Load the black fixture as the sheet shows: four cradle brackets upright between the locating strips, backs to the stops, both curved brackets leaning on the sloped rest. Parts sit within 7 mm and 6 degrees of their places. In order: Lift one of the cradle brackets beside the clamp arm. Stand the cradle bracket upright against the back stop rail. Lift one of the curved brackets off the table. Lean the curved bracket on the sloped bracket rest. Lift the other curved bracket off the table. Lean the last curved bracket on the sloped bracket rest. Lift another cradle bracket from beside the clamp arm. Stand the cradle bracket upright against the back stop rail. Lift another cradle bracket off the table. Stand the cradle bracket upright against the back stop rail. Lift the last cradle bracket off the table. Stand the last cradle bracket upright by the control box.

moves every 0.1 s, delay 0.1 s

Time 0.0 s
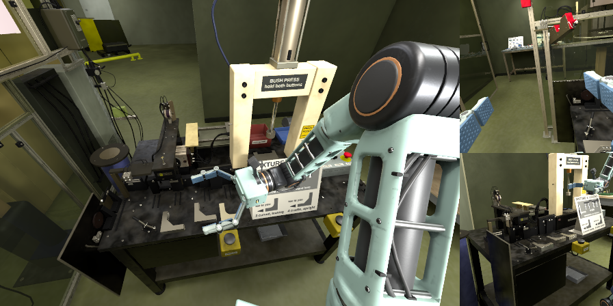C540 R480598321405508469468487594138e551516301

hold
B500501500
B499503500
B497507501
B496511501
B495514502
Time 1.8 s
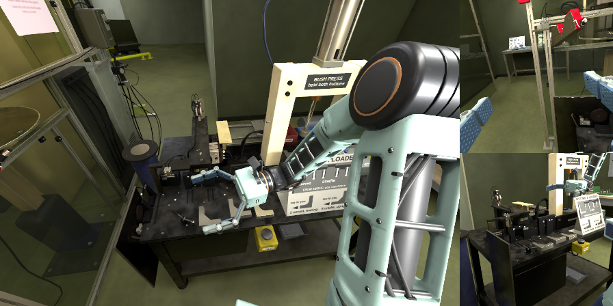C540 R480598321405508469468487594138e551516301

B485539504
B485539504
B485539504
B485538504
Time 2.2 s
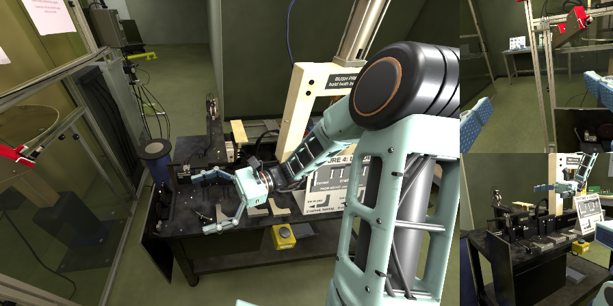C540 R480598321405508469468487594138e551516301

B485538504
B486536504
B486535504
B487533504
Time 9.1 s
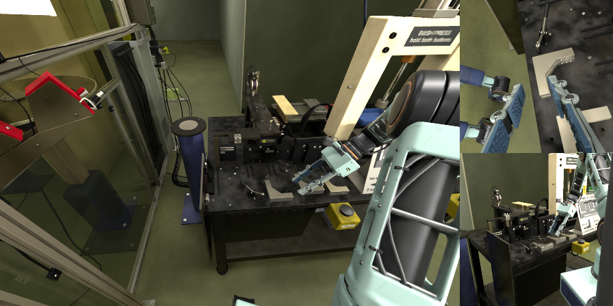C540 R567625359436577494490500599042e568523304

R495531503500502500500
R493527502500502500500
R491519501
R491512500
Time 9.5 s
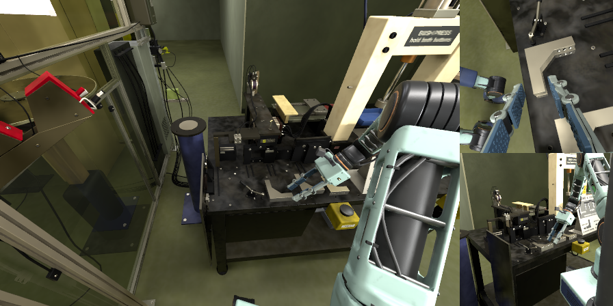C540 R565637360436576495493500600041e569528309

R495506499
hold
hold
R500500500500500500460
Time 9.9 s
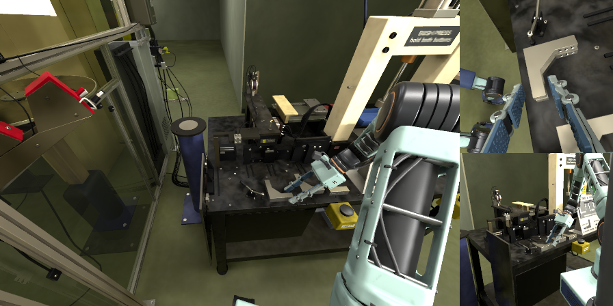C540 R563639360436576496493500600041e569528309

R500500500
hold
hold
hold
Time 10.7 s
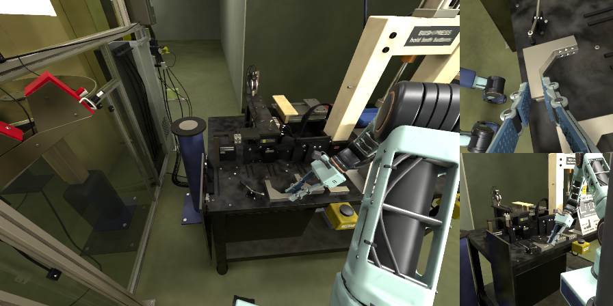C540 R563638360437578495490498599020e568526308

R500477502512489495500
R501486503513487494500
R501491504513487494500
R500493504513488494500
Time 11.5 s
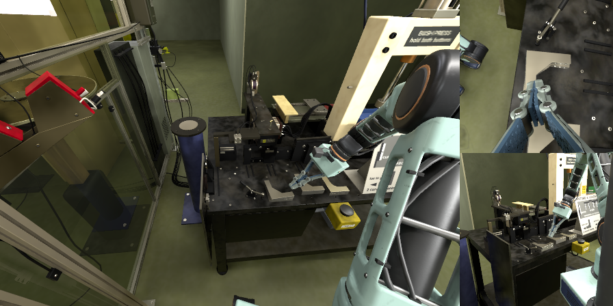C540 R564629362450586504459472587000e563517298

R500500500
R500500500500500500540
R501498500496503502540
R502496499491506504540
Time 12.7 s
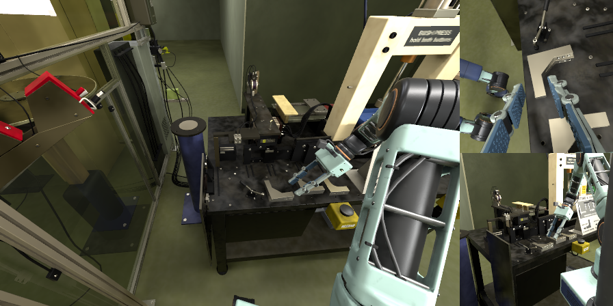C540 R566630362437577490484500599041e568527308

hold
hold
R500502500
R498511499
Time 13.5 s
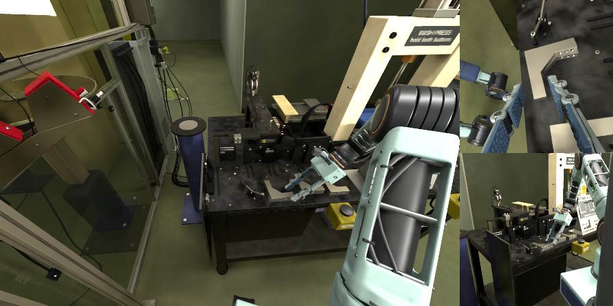C540 R563638361437577490485500599041e569530311

hold
hold
R500499501500500500460
hold
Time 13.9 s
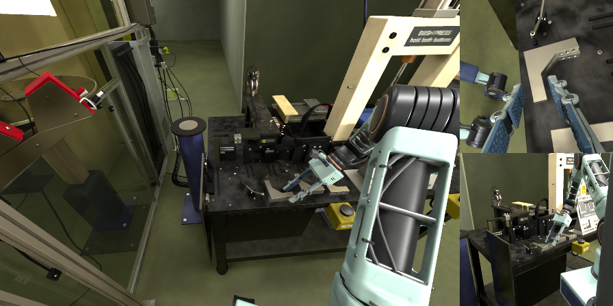C540 R562639361437577490485500599041e569530311

R500500500
hold
hold
hold
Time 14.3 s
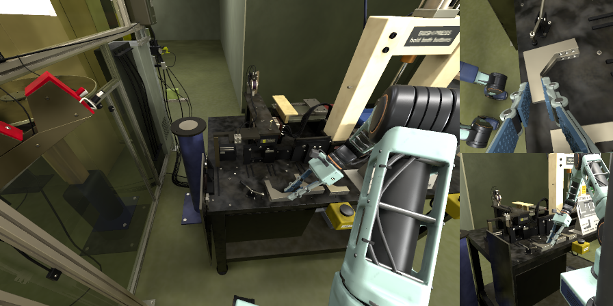C540 R562639361437577490485500599021e569530311

R500498500501499499500
R500488500505495498500
R500477501509492496500
R501478502512489495500
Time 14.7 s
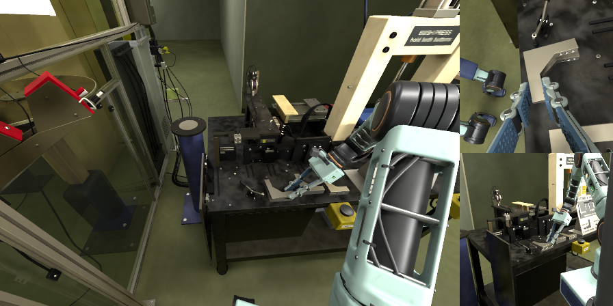C540 R562636361439579491480496598020e568528310

R501485503512488495500
R501491505513488495500
R501493505513488495500
R501494504513488495500
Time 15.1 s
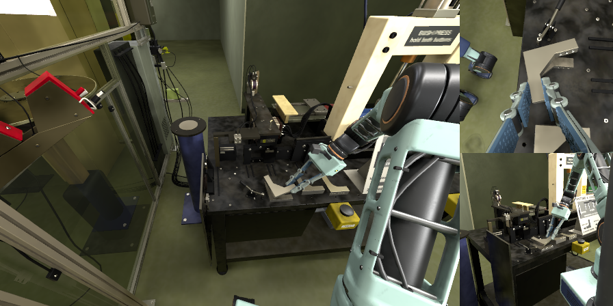C540 R563629363448585498460478589020e563520302

R502495504513488495500
R502495504513488495500
R502495505514488495500
R500496505514488494500
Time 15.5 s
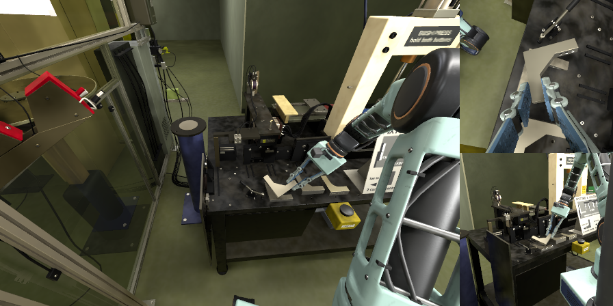C540 R563628365454589505445467576020e562516298

R500496505513488494500
R500495506513488495500
R500495506513488495500
R499494507513488494500
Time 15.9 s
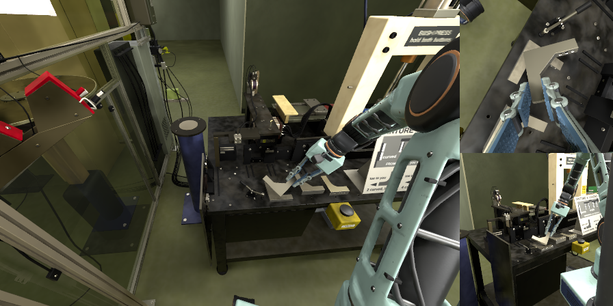C540 R563626367460590515429459557020e560513293

R498494508513487494500
R497493509513488495500
R495492511514488495500
R491491514514488495500
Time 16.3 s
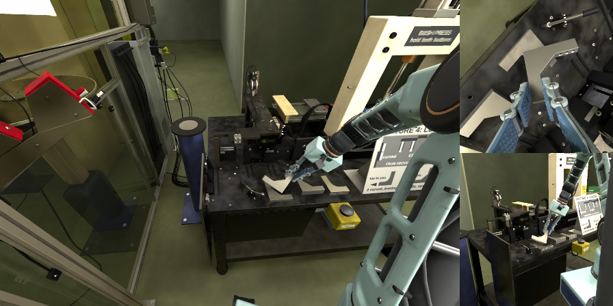C540 R562623371464590526416457534020e559510288

R489491516513488495500
R491491517513488495500
R494491517513488495500
R498494515514488494500
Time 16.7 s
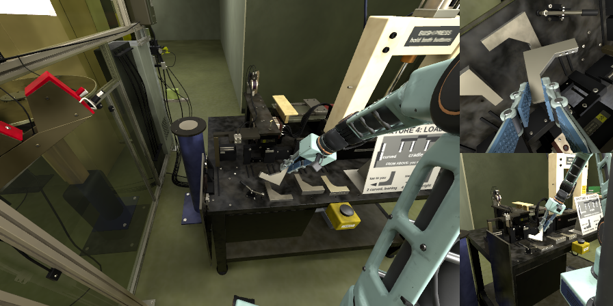C540 R558620378466586537409460509020e558508285

R503496512514488494500
R507498508513488495500
R511499507513488495500
R514500507514488495500
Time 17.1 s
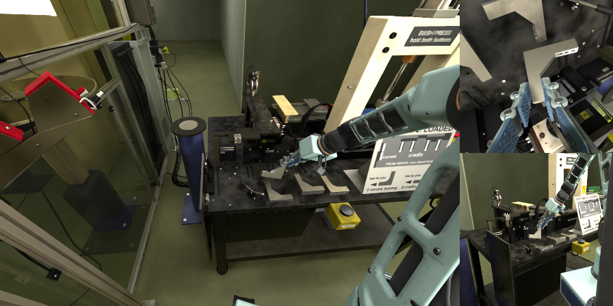C540 R560618383466581548406469485020e561508283

R515500505514488495500
R515502504513488494500
R515502504513487494500
R515503504514487494500
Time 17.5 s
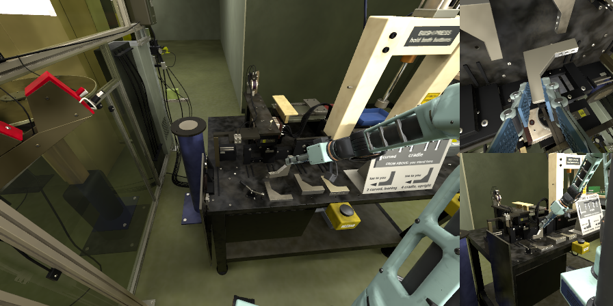C540 R566619385463573557409483463020e569510283

R515504504513488495500
R511508503511490496500
R507511502509492496500
R503508501506495498500
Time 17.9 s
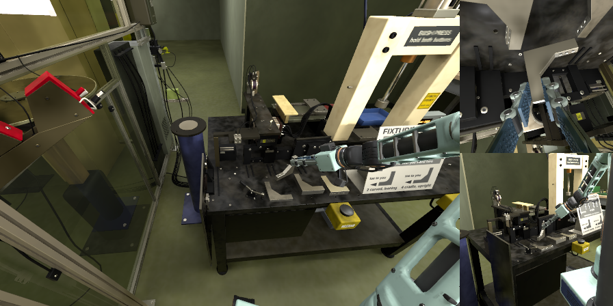C540 R572622387458566562416497446020e580515283

R501502500
hold
hold
R499506500499500499500
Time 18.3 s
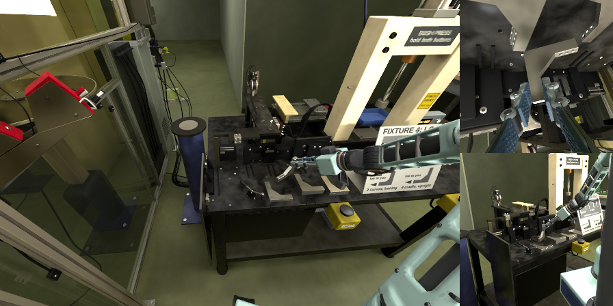C540 R572624387456564563418500443020e583517283

R499512500
R499513500499501499500
R499509500499501499517
R499504500
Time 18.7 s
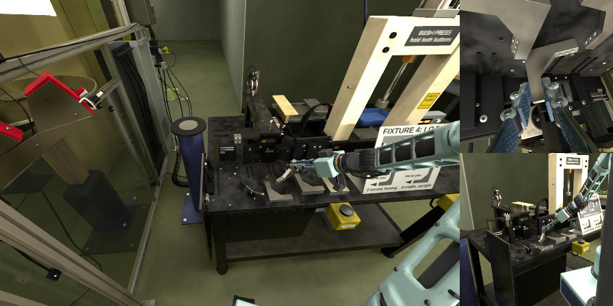C540 R572628387458566563417501444020e584519284

hold
hold
R501499499
R505493492499498498500
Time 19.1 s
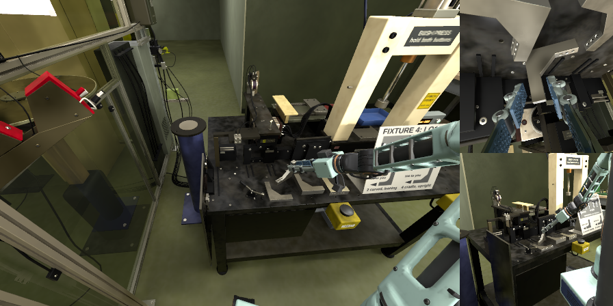C540 R572628387458566563417501444038e585519285

R510487485499496495500
R510488486498494490500
R508494491497492486500
R506497494497490484500
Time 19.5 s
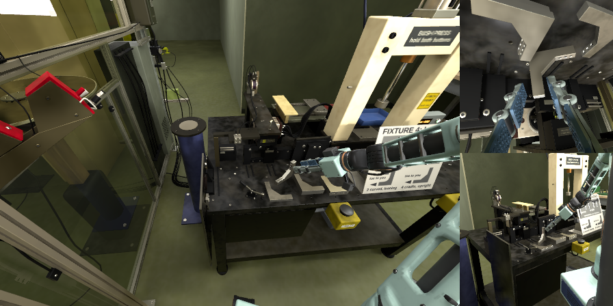C540 R576624382463573557423510437038e578514282

R506498495497490483500
R506499496497490483500
R504500496497490484500
R502500496497490484500
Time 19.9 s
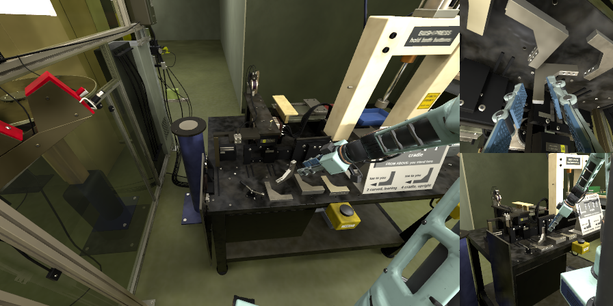C540 R578623380472582550436523427038e572511282

R500500496496490484500
R498501495496490484500
R496502494497491484500
R493502494497491483500
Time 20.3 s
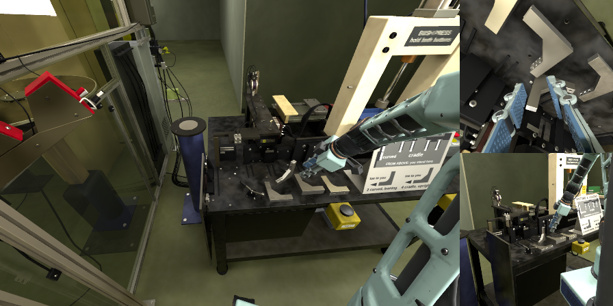C540 R578624378486589542454532417038e564509282

R491503494497490484500
R489504493497490484500
R487504493497491484500
R485504493496490484500
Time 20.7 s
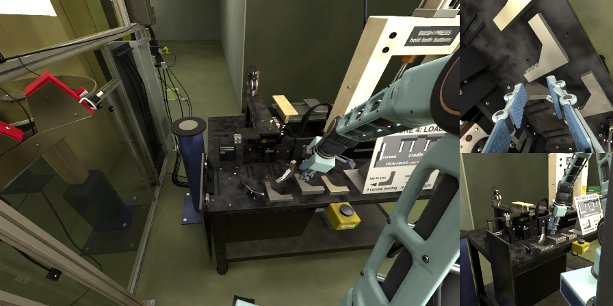C540 R574625375502593538475537411038e555506282

R485504494496490484500
R486504496497490484500
R486504498497490483500
R488504501497491483500
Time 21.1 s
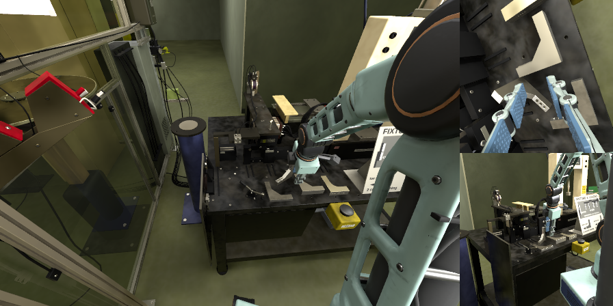C540 R567626373519592535498536407038e544505282

R489503503497491484500
R490503504497490484500
R491502506497490484500
R492502508497490483500
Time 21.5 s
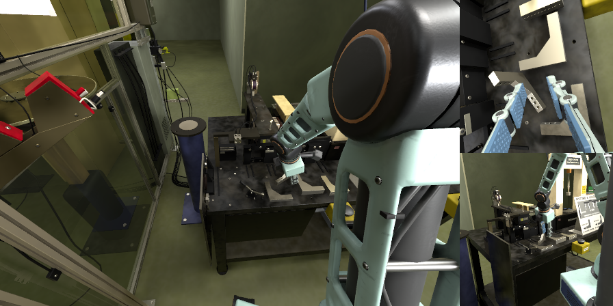C540 R563628375536587535520530407038e534507286

R493501510497490483500e473510512
R493501511497490484500e473511512
R493501511497490484500
R495502511497490484500
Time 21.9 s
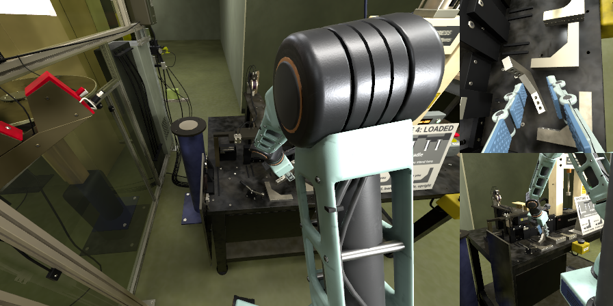C540 R559628379551578538540518410038e523511290

R495502512498491484500
R498503510498491485500
R500504508498492487500
R501503505499495492500
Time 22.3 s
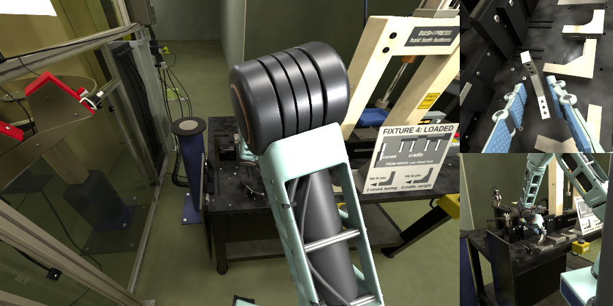C540 R558629384563565543555502417038e511518296

hold
R501500499500500500500
hold
R501502501
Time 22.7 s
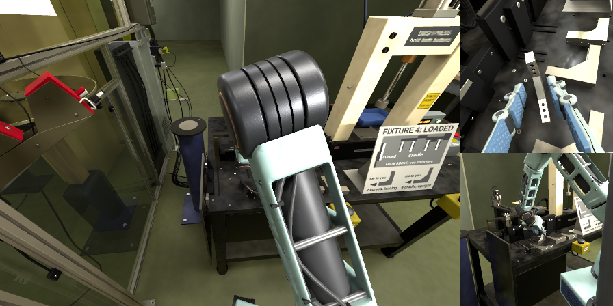C540 R558630384563564544557500418038e510518297

R508508505
R515515508501501500500
R515516509
R511512508
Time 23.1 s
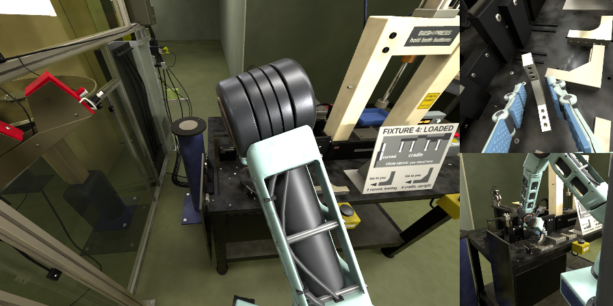C540 R562634387564563543556501417038e510521300

R505505504
R502501501
hold
R500500500500500500463
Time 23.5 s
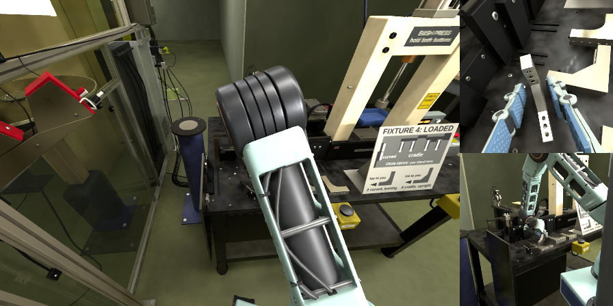C540 R564636388564563544556501417038e509524303

hold
hold
hold
hold
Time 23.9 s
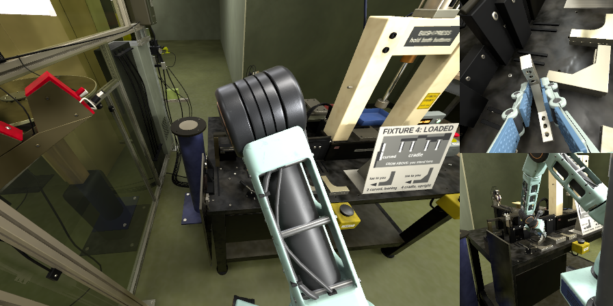C540 R564636388564563544556501417014e509524303

hold
R500498500500501501500
R500490500502505506500
R499481500505509510500
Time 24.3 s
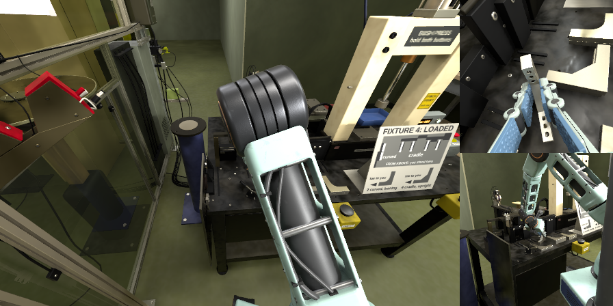C540 R564636388564564543555502416014e510523303

R498482500506511512500
R498489500506512513500
R497496501506513513500
R496498502506513513500
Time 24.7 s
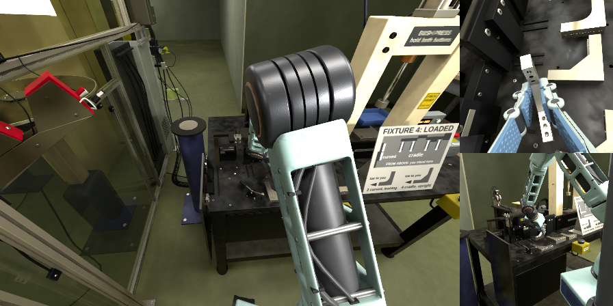C540 R564629388558572539538519409013e517518299

R496500501506512513500
R496500501506512513500
R496500501506512513500
R495501501506512513500
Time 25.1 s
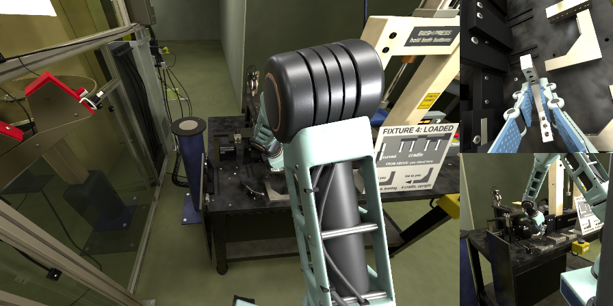C540 R562629389550579535515532407013e522516299

R496501501507513513500
R496500502506512513500
R495500502506512513500
R496500501506512513500
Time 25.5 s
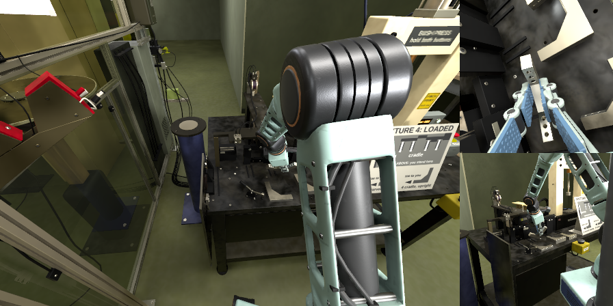C540 R560630389540585535491542410013e527514298

R496501501506512513500
R496501501506512513500
R495500501506512513500
R495500501506512513500
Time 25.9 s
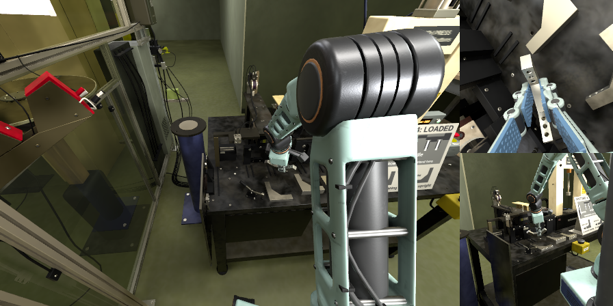C540 R558631390528589537463546419013e532513297

R496500501506513513500
R496501501506513513500
R496500501506512513500
R496500501507512513500
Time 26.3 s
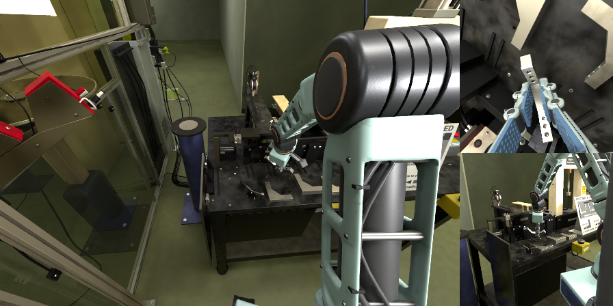C540 R556631390519590540442544431013e535512296

R496500501507512513500
R495500501506512513500
R496500502506512513500
R497501501506512513500
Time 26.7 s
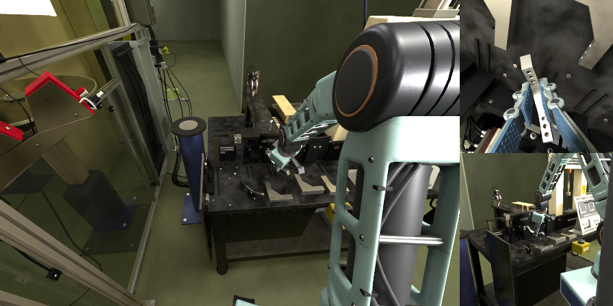C540 R554631391510588546423537447013e540511294

R497501501506512513500
R497500501506512513500
R497500502506512513500
R497501502506512513500
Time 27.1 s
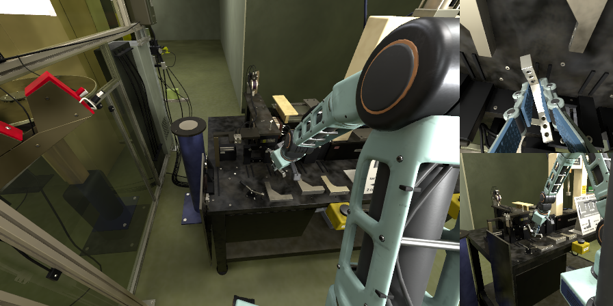C540 R553632392502585553409524466013e546510293

R496502504506512513500
R496504506506512513500
R497507509506511513500
R499509512505510511500
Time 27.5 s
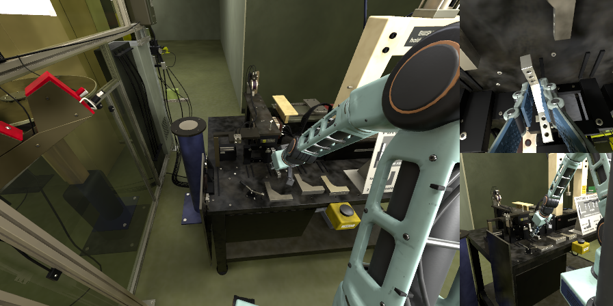C540 R552634394497579561401508485013e554512293

R500506508503506506500
R499502503
hold
hold
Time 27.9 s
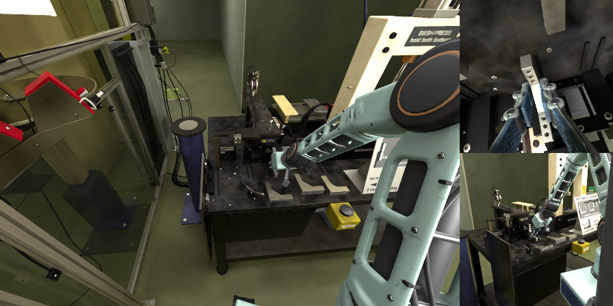C540 R551636397495577564400500492013e560515296

R500502503
R500504506500500501500
R500507507
R500508504
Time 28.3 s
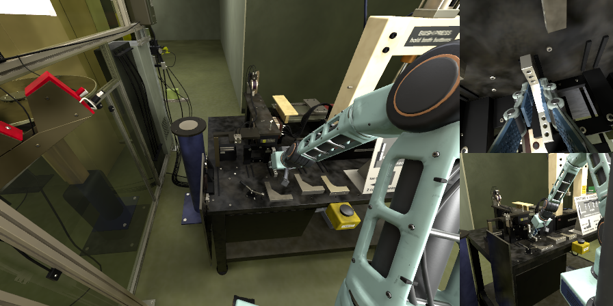C540 R551637398495577564400500492013e561516297

R499508503
R499508503
R500505504
R500501504
